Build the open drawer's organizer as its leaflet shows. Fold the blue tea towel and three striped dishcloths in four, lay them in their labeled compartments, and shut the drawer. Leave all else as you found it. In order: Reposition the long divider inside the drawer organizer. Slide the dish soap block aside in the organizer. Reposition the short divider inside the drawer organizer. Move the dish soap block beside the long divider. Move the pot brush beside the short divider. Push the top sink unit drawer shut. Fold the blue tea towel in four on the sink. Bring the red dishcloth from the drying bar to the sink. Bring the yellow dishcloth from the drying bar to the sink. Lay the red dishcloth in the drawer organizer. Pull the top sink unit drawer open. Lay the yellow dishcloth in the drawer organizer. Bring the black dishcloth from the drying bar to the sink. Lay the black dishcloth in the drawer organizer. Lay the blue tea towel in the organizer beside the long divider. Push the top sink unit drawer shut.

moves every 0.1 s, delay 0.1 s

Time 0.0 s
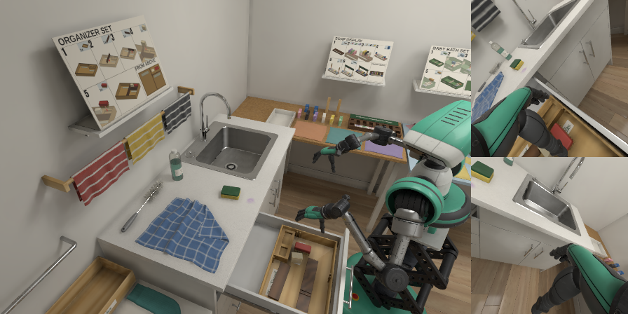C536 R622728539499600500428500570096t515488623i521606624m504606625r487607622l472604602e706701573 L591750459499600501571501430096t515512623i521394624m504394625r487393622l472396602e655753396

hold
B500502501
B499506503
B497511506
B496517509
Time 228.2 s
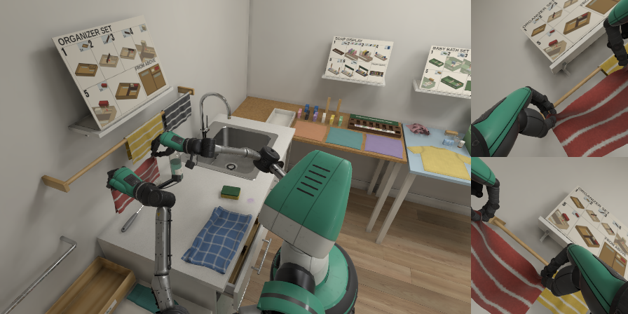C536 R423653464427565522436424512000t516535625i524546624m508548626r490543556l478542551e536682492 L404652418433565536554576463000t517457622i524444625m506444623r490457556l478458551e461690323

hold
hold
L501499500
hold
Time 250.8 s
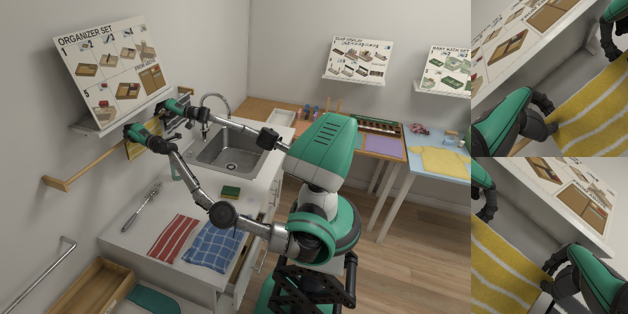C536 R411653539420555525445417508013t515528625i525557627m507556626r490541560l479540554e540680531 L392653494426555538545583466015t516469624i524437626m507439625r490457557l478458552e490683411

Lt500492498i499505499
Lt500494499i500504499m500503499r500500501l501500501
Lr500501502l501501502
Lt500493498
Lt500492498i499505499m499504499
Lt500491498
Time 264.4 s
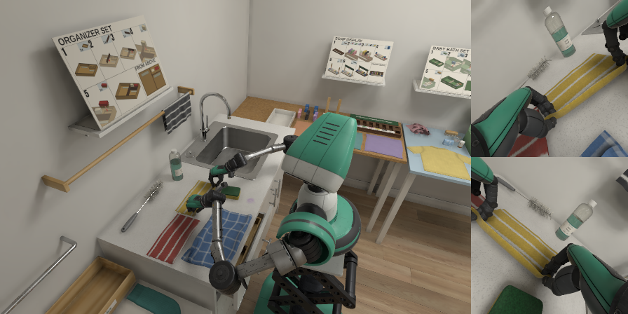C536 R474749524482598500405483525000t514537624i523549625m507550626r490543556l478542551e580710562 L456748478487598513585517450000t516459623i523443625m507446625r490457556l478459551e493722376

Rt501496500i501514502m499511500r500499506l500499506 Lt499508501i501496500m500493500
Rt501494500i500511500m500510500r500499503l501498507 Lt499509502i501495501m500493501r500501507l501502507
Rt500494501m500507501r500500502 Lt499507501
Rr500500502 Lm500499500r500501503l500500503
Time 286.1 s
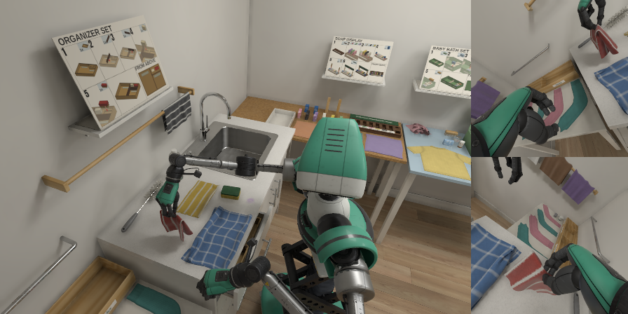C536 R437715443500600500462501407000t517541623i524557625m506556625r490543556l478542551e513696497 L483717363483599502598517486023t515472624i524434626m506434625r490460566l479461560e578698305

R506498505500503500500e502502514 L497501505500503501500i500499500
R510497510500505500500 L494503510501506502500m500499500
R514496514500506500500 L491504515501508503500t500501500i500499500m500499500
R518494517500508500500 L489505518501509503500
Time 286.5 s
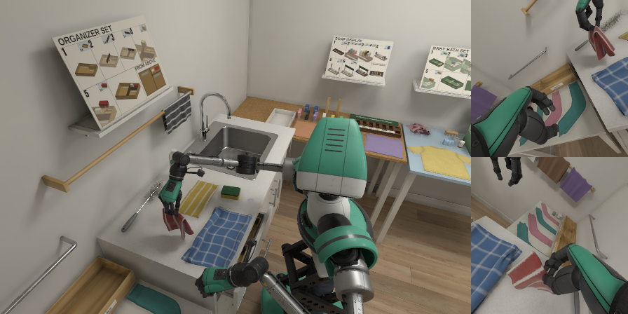C536 R440714445500600501457501410000t517541623i524557625m506556625r490543556l478542551e514697503 L482718366482598504596519481025t515473624i524433626m506433625r490460566l479461560e576699306

R521494519500509500500 L487505519501511504500t500502500i500499500m500499500
R522493520500510499500 L486506520502512504500
R522494520500510499500 L486506521502512504500i500499500m500499500
R522493520500510499500 L486506521502512504500
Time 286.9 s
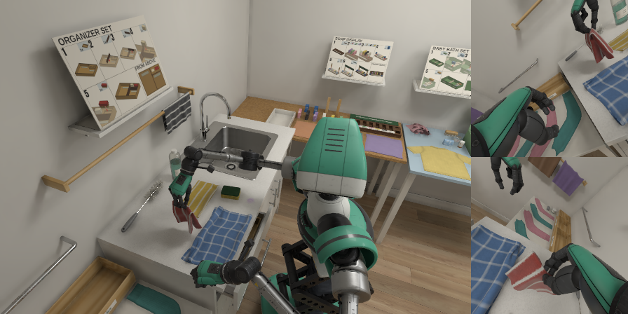C536 R449712453500600500445500416000t516541623i524557625m506556625r490543556l478542551e518702515 L476720375478597510591524466028t514475624i524432626m506432625r490460566l479461560e571703307

R522493520500510499500 L486506521502512504500i500499500m500499500
R522493520500510499500 L486506521501511504500
R521493520500510500500 L487506520501511504500
R519493518500509500500 L488505518502510504500
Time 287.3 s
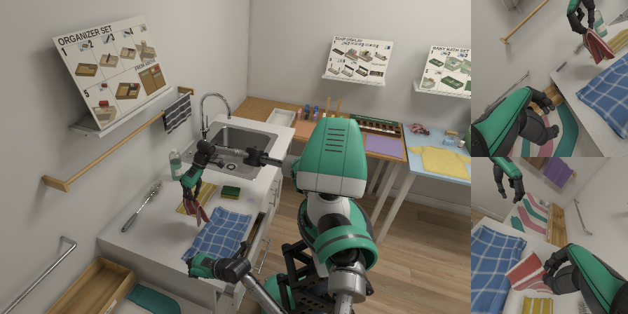C536 R458709461500600500434500425000t516541623i524557625m506556625r490543556l478542551e524704526 L470722384475595515583530452029t514475624i524431626m506431625r490460566l479461560e564708310

R516495515500507499500 L490504515502509503500
R512496511500505499500 L493503511501507502500
R508497507500503499500 L495502507500504502500
R504498503500502500500 L498501504
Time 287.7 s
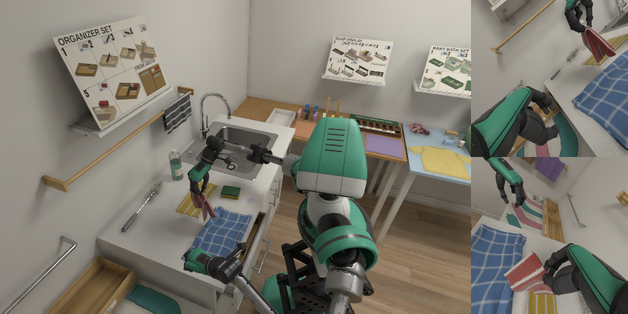C536 R464707467500600500427500432000t516541623i524557625m506556625r490543556l478542551e529704534 L467724390473594520575534443029t514475624i524431626m506431625r490460566l479461560e559711313

hold
hold
R500500500
hold
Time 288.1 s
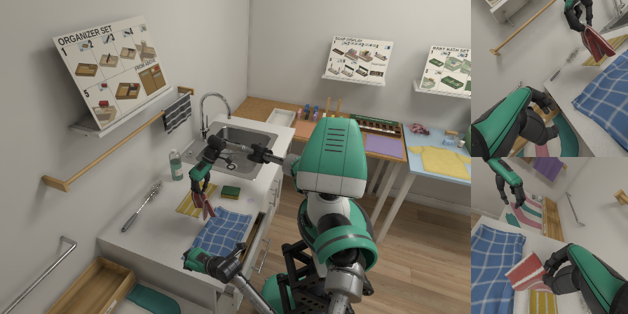C536 R465706467500600500426500433000t516541623i524557625m506556625r490543556l478542551e530704534 L466724391473594521574534443029t514475624i524431626m506431625r490460566l479461560e558712314

hold
hold
hold
hold
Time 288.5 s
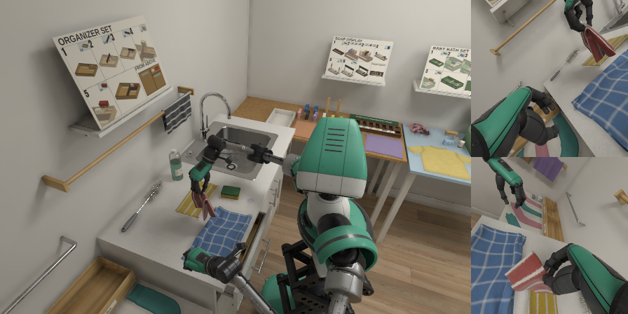C536 R465707467500600500426500433000t516541623i524557625m506556625r490543556l478542551e530704534 L466724391473594521575534443029t514475624i524431626m506431625r490460566l479461560e558712314

B499499502
B497495505
L500499500 B493490510
B489485515
B485480520
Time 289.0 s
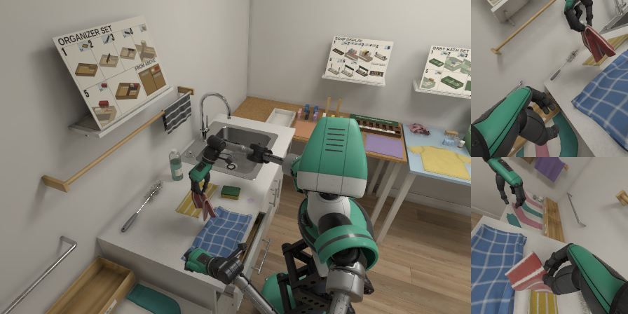C536 R466707467500600500427500431000t516541623i524557625m506556625r490543556l478542551e530704536 L468724390472594520576534444029t514475624i524431626m506431625r490460566l479461560e564712316

R502499502500500500500 B482475525
R501499501 B479471529
B476467533
B473463537
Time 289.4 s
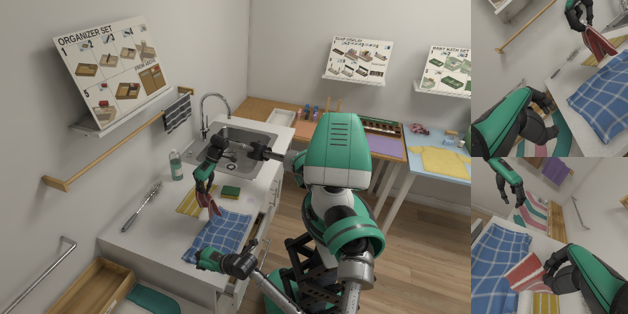C536 R470707468500600500432500427000t516541623i524557625m506556625r490543556l478542551e530704541 L478724392471594518579534449029t514475624i524431626m506431625r490460566l479461560e576712323

B471459541
B470457543
B469455545
B467453547
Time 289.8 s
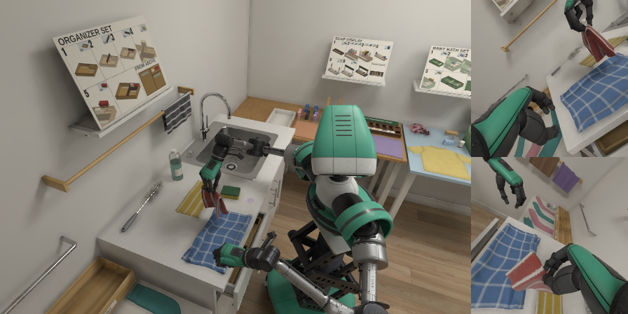C536 R478706470500600500441500419000t516541623i524557625m506556625r490543556l478542551e528704549 L494724395469594515584534459029t514475624i524431626m506431625r490460566l479461560e600712338

B466452548
B466452548
B467452547
B468453546
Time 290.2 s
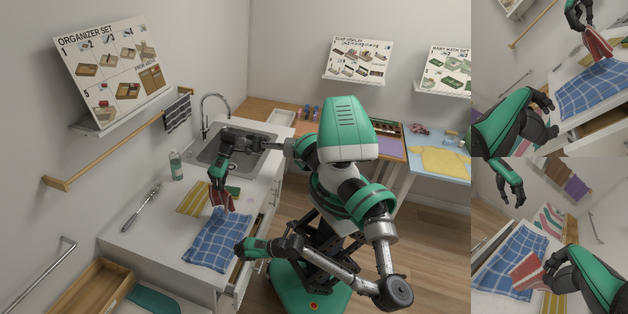C536 R487706473500600500452500412000t516541623i524557625m506556625r490543556l478542551e526704558 L513724402467594510589534471029t514475624i524431626m506431625r490460566l479461560e626712360

B469454545
B470457543
R500500500 B471460540
B473463537
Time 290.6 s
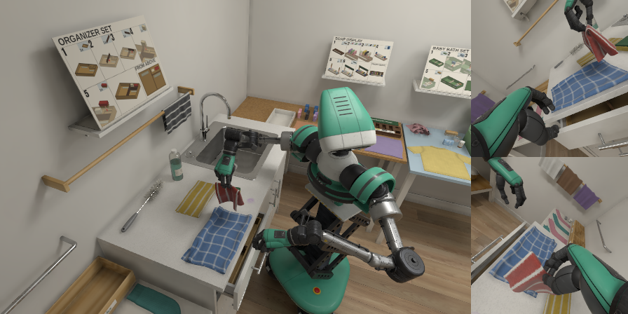C536 R494707478500600500464500407000t517541623i524557625m506556625r490543556l478542551e521704567 L530724411466594506592534483029t514475624i524431626m506431625r490460566l479461560e647712384

B476466534
B479471529
B482476524
B486480520
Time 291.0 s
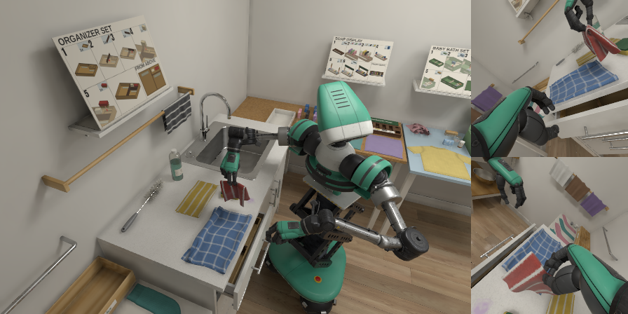C536 R500706483500600500474500403000t517541623i524557625m506556625r490543556l478542551e518704574 L542724419466594502594534492029t514475624i524431626m506431625r490460566l479461560e661712403

B490485515
B493491510
hold
hold
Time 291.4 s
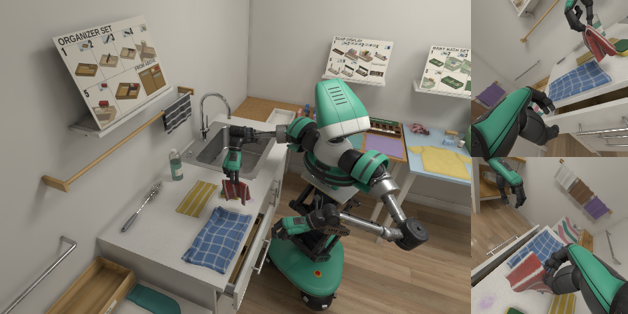C536 R502706484500600500478500402000t517541623i524557625m506556625r490543556l478542551e516704577 L547724423466594501594534496029t514475624i524431626m506431625r490460566l479461560e667712413

hold
hold
hold
hold
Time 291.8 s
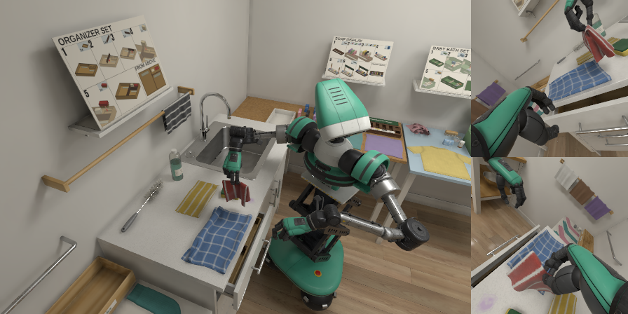C536 R502707484500600500479500402000t517541623i524557625m506556625r490543556l478542551e516704577 L547724422466594501594534497029t514475624i524431626m506431625r490460566l479461560e667712413

hold
hold
hold
hold
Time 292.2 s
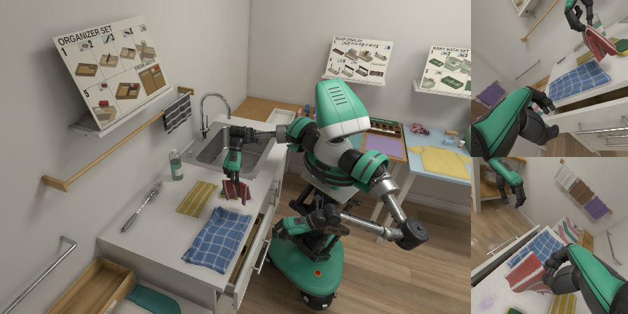C536 R502707484500600500479500402000t517541623i524557625m506556625r490543556l478542551e516704577 L547724422466594501594534497029t514475624i524431626m506431625r490460566l479461560e667712413

hold
hold
hold
hold
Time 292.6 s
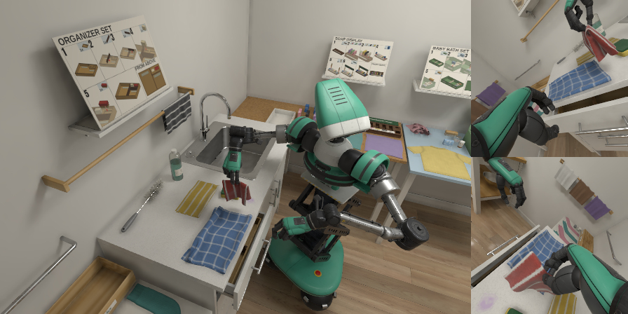C536 R502707484500600500479500402000t517541623i524557625m506556625r490543556l478542551e516704577 L547724422466594501594534497029t514475624i524431626m506431625r490460566l479461560e667712413

hold
hold
hold
hold
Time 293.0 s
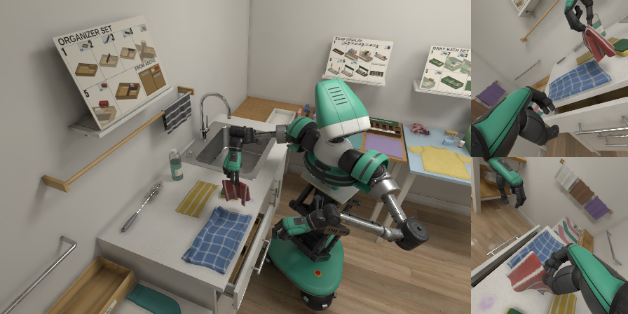C536 R502707484500600500479500402000t517541623i524557625m506556625r490543556l478542551e516704577 L547724422466594501594534497029t514475624i524431626m506431625r490460566l479461560e667712413

hold
hold
hold
hold
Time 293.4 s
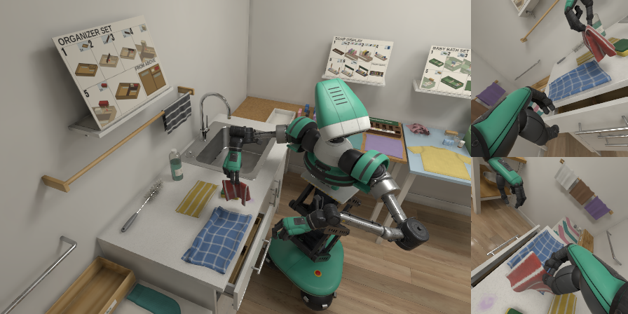C536 R502707484500600500479500402000t517541623i524557625m506556625r490543556l478542551e516704577 L547724422466594501594534497029t514475624i524431626m506431625r490460566l479461560e667712413

L500500500t501500500i499501500m500501500
L500505502500501501500
L500511504500502502500t500498500i500502500m500502500
L500520507500504505500t500495499i500503499m500502499
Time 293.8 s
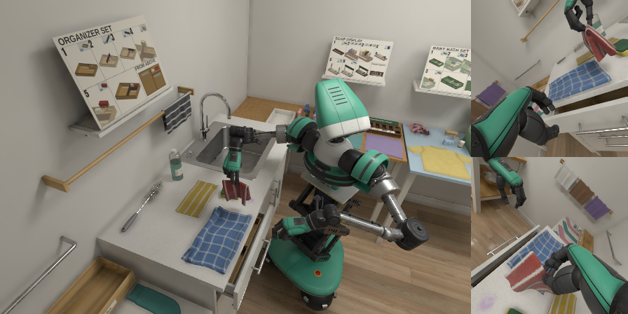C536 R502707484500600500479500402000t517541623i524557625m506556625r490543556l478542551e516704577 L547725423465594501594535496028t515475624i523432626m506431625r490460566l479461560e667712413

L499529509501506507500t500498500i500502500m500502500
L498538512501507508500t500498500i500503500
L498544514501508509500t501494499i500504499m500503499r500500498l500500498
L497546515501508509500t500500501i500499500m500501500r500500501l501500500
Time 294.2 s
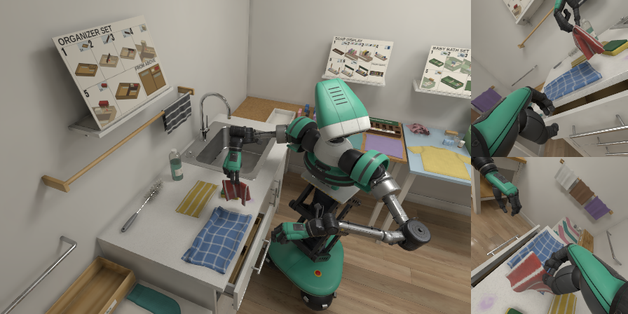C536 R502706484500600500479500402000t517541623i524557625m506556625r490543556l478542551e516704577 L546736426458590505590543490023t515472624i524434626m506434625r490460566l479461560e672716415

L497546513501507508500t500502500i500498500r500500501
L495546512501505506500m500499501l500500501
L494546511501504505500
L493544511501503504500
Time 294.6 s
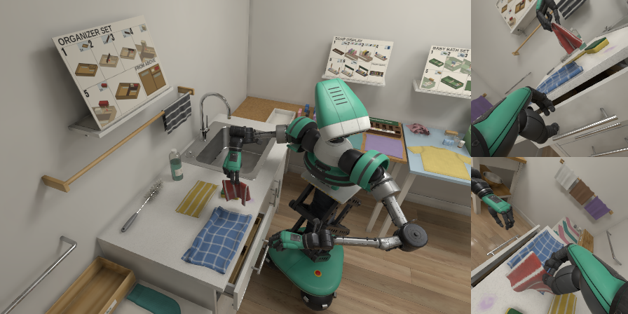C536 R502707484500600500479500402000t517541623i524557625m506556625r490543556l478542551e516704577 L544755432448585511583553482022t515472624i524434625m506435625r490460566l479461560e673723418

L493540510500502503500
L492534508500501502500
L491528506500501501500
L491521504e489514507
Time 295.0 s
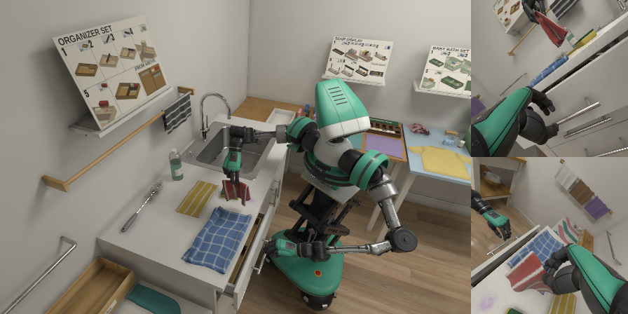C536 R502707484500600500479500402000t517541623i524557625m506556625r490543556l478542551e516704577 L541772436445582514580557480023t515472624i524434625m506434626r490460566l479461560e670734423

L491516503e490510505
L492512502e491508504
L494510502e493508504
L496507501e495505503
